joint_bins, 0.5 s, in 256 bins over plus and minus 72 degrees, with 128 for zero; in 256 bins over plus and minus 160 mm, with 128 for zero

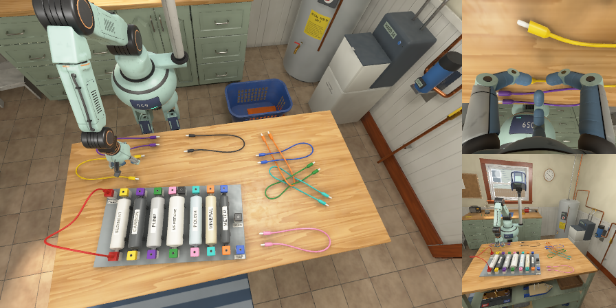R joints 9 32 111 1 39 110, 421 -68 49, -12 2 -99, -49 -87 4, 26, tips 0 -21 132, 18 11 133, -18 10 133. Torso joints 304. Base. Camera 884 261 937, -42 12 -90, 18 98 4

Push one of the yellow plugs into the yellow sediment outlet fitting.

132 127 129 138 125 167 47 128 128 128 128 128 128 128 128 128 128 128 128 128
